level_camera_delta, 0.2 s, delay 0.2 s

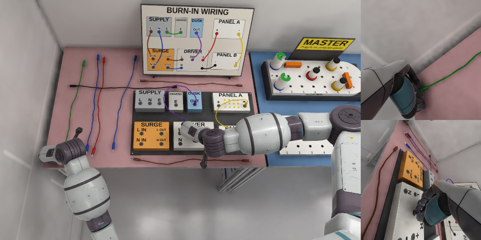R 146 1127 457, 29 88 38, -86 7 51, 1, tips 20 47 153, 33 66 154, 9 71 155. L -446 1209 339, -1 100 -1, 100 0 -7, 0, tips 24 -44 132, 27 -69 135, 9 -54 84. Base. Camera 1201, 7 91 41, 100 -7 0

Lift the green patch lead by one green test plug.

R500518500500500500499t500519493i499495498m499487494 L500501500t501490496i502511494m500500496 B500500500
